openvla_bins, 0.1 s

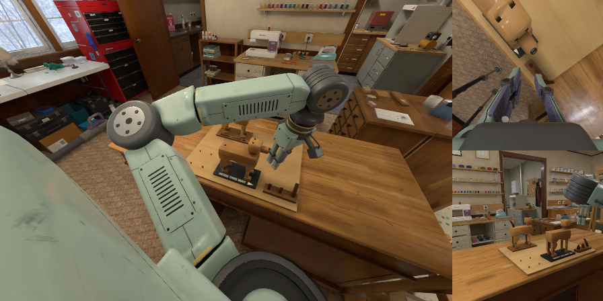R 168 29 489, -7 61 79, 89 -32 33, 26. Base. Head 34 45. Camera 581, 0 -71 -71

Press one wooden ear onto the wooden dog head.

136 139 136 124 151 150 56 128 128 128 128 128
